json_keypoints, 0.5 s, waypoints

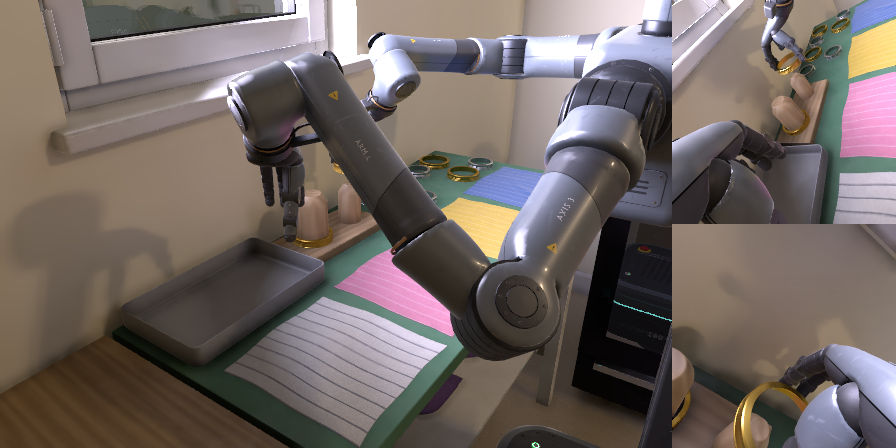R 588 1 945, 1 -1 -100, 98 -22 2, 82, tips 17 -1 124, 28 97 125, 6 98 124, -14 43 56. L 448 392 1005, 0 0 -100, -60 80 -1, 96, tips 17 13 122, 29 -106 123, 6 -107 125, -18 -107 121. Base. Camera -34 967 1344, 52 -74 -43, -83 -56 -3
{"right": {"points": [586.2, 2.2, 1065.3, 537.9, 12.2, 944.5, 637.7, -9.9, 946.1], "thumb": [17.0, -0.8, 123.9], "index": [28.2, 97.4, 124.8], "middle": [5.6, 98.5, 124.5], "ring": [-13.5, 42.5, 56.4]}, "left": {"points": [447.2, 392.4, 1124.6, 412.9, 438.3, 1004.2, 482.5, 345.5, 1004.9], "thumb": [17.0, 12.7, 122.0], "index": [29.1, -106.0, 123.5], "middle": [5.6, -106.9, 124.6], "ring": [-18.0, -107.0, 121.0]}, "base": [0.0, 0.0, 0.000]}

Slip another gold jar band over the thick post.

{"right": {"points": [609.4, 125.4, 1052.2, 568.8, 130.6, 931.2, 655.7, 118.8, 933.3], "thumb": [17.8, 9.4, 124.3], "index": [28.3, 92.4, 125.7], "middle": [5.6, 93.5, 124.5], "ring": [-13.4, 42.6, 56.3]}, "left": {"points": [447.2, 392.5, 1124.6, 412.9, 438.3, 1004.2, 482.5, 345.5, 1004.9]}, "base": [0.1, 0.0, 0.000]}
